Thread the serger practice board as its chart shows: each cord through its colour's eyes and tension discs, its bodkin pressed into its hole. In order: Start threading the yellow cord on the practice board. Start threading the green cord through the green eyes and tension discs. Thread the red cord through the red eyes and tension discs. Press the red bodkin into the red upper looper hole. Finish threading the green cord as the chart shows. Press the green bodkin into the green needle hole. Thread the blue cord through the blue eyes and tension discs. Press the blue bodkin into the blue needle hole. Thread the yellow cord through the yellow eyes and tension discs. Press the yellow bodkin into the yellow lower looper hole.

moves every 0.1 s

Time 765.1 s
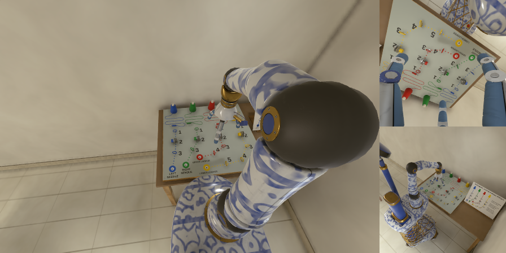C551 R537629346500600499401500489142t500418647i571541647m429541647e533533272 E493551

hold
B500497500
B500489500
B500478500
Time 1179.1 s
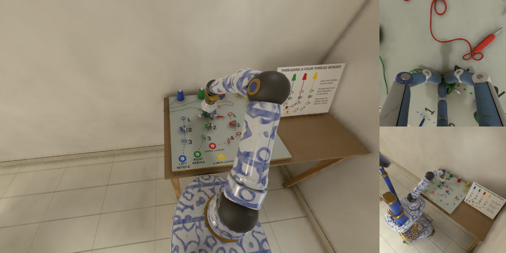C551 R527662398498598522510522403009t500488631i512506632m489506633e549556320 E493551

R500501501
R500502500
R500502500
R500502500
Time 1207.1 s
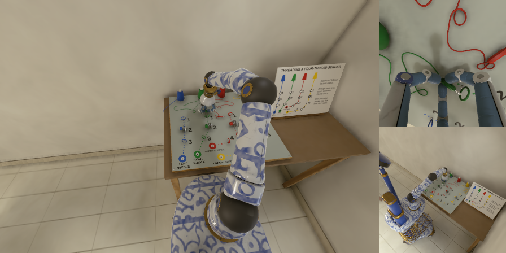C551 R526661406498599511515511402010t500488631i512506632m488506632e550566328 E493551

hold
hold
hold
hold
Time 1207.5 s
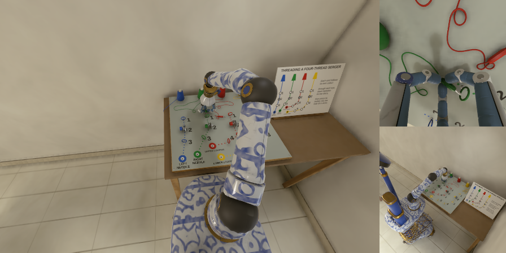C551 R526661406498599511515511402010t500488631i512506632m488506632e550566328 E493551

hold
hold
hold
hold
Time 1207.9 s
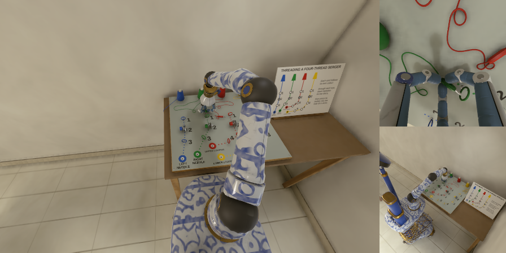C551 R526661406498599511515511402010t500488631i512506632m488506632e550566328 E493551

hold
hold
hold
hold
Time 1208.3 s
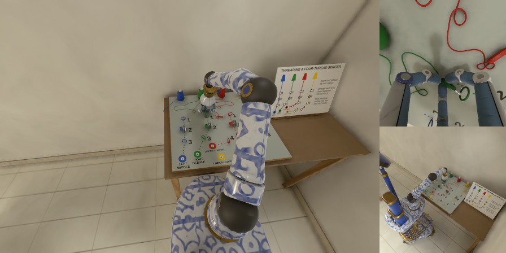C551 R526661406498599511515511402010t500488631i512506632m488506632e550566328 E493551

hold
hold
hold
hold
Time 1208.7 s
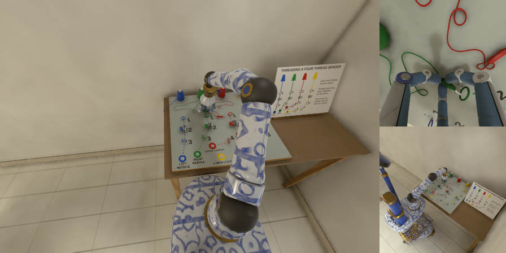C551 R526661406498599511515511402010t500488631i512506632m488506632e550566328 E493551

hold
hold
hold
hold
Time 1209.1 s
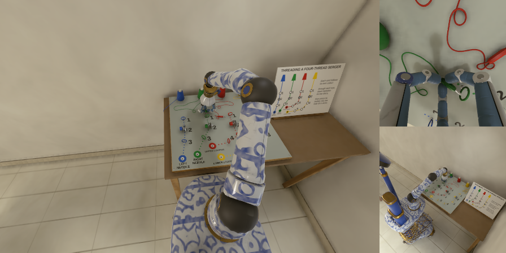C551 R526661406498599511515511402010t500488631i512506632m488506632e550566328 E493551

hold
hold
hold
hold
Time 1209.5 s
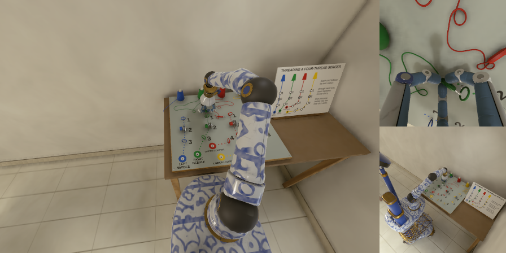C551 R526661406498599511515511402010t500488631i512506632m488506632e550566328 E493551

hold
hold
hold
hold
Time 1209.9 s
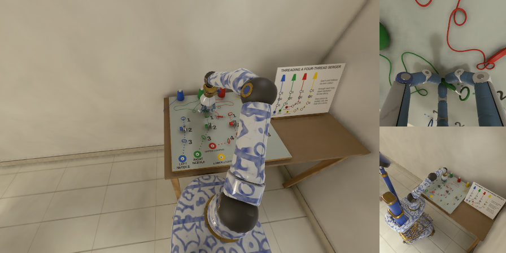C551 R526661406498599511515511402010t500488631i512506632m488506632e550566328 E493551

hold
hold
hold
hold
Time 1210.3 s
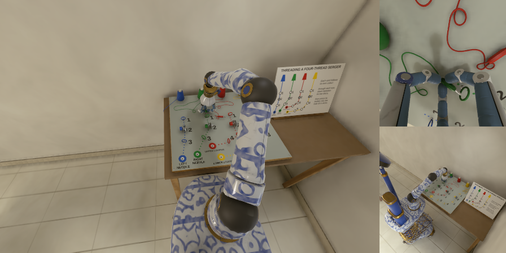C551 R526661406498599511515511402010t500488631i512506632m488506632e550566328 E493551

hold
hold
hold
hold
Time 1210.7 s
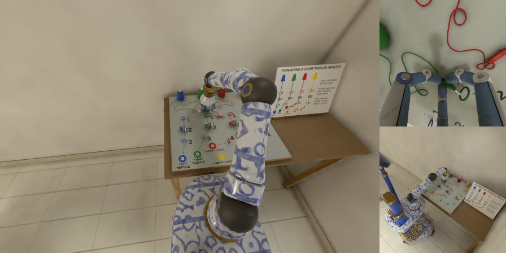C551 R526661406498599511515511402010t500488631i512506632m488506632e550566328 E493551

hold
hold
R500502497
R500505493501500500500
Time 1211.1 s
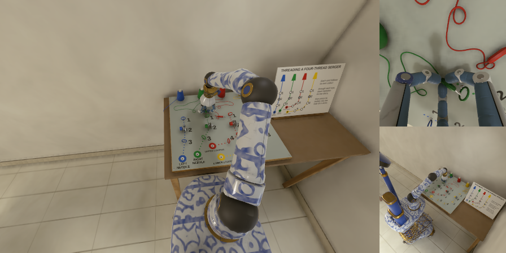C551 R526662405498599511515512402010t500488631i512506632m488506632e550566328 E493551

R500504491503501501500
R500503490504501501500
R500501490505501501500
R501499490505501501500
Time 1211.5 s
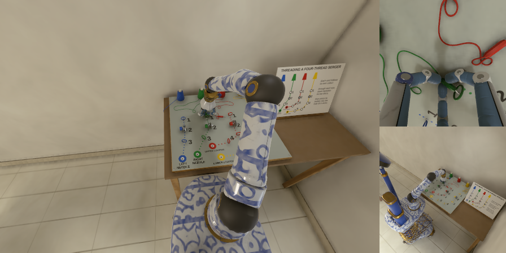C551 R526663401497598518514518403010t500488631i512506632m488506632e550561324 E493551

R502498489504500501500
R501498490503500500500
hold
hold
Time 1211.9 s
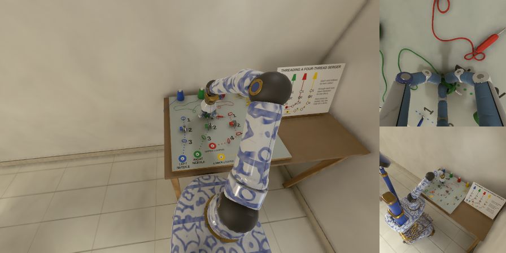C551 R527663398497598522513522403010t500488631i512506632m489506632e551557320 E493551

R500500502
R500500503
R500501502
R500502501
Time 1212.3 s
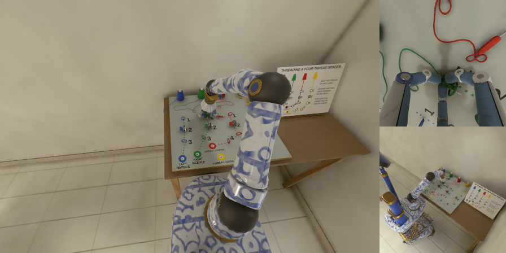C551 R527663399497598522513522403010t500488631i512506632m489506632e551558321 E493551

R500502500
R500503500
R500503500
R499502500501500500500
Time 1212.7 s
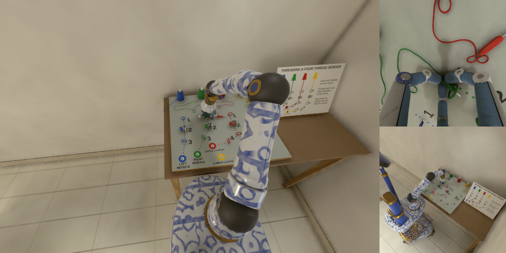C551 R527664399497598522513522403010t500488631i512506632m489506632e551558322 E493551

R500501500
hold
R500500500
hold
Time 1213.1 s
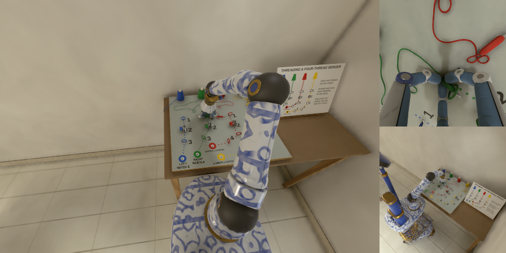C551 R527664399497597522513523403010t500488631i512506632m489506632e550558321 E493551

hold
hold
hold
hold
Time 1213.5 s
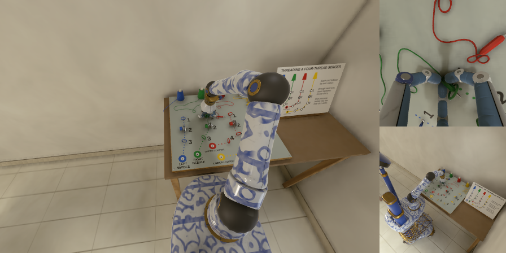C551 R527664399497597522513523403010t500488631i512506632m489506632e550558321 E493551

hold
hold
hold
R500501500
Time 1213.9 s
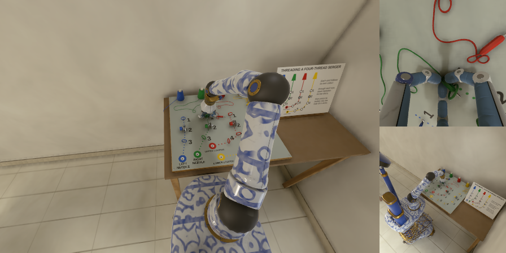C551 R527664399497597522513523403010t500488631i512506632m489506632e550558321 E493551

hold
hold
hold
hold
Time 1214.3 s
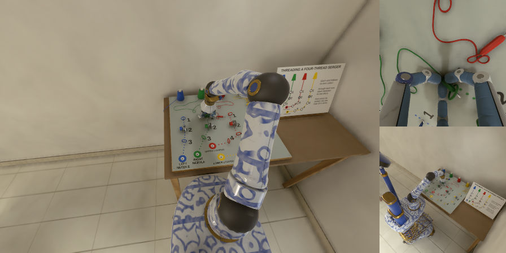C551 R527665399497597522513523403010t500488631i512506632m489506632e550558322 E493551

hold
hold
hold
hold
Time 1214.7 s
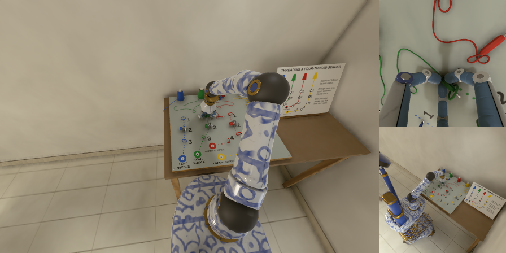C551 R527665399497597522513523403010t500488631i512506632m489506632e550558322 E493551

hold
hold
hold
hold
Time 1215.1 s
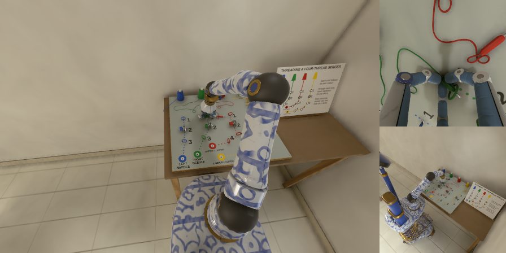C551 R527665399497597522513523403010t500488631i512506632m489506632e550558322 E493551

hold
hold
hold
Rt500499501i499500500m501500500
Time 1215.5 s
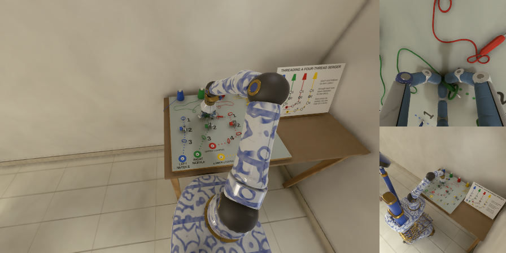C551 R527665399497597522513523403010t500488631i512506632m489506632e550558322 E493551

Rt500497501i500501500m499501500
Rt500496501i502502501m498502501
Rm497502501
Rm498502501
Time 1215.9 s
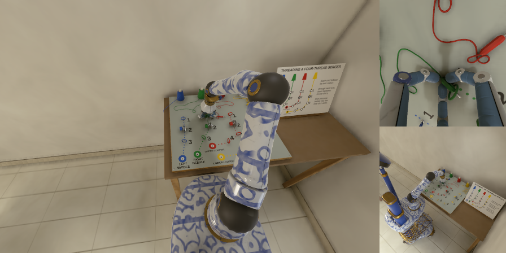C551 R527665399497597522513523403015t500484633i514507632m487507632e550558322 E493551

Ri501502500
hold
hold
hold
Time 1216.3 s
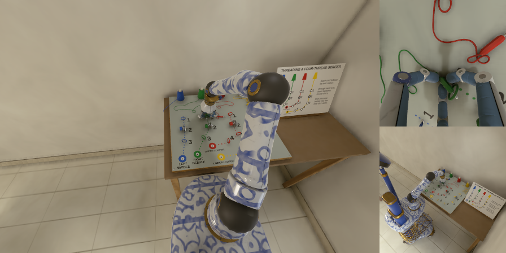C551 R527665399497597522513523403017t500484632i514508632m486508632e550558322 E493551

hold
Ri500500501
hold
hold
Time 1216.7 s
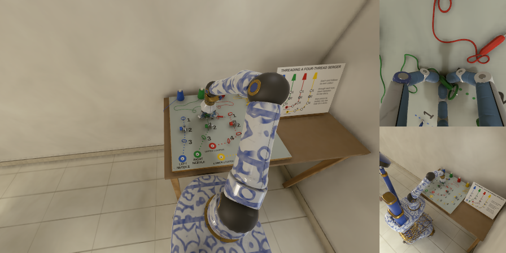C551 R527665399497597522513523403017t500484632i514508633m486508633e550558322 E493551

hold
hold
hold
Rt500503500i497498500m503498500
